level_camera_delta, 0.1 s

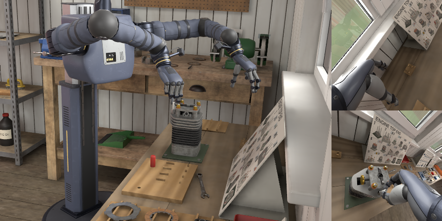R 48 422 1505, 0 100 1, 57 1 -82, 0, tips 16 38 124, 17 57 125, 7 45 63, -11 43 56, -22 42 51. L 341 401 1698, -1 100 0, -74 -1 68, 94, tips 15 8 124, 24 -101 125, 6 -101 125, -10 -41 66, -21 -39 60. Base. Camera 608, 1 29 96, 100 -4 0

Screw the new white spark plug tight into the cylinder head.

R500500499499552501500t502512496i501490495m500500500r500500500l501500500 L500500499500500500500t500500500i500500500m500501500l500500500
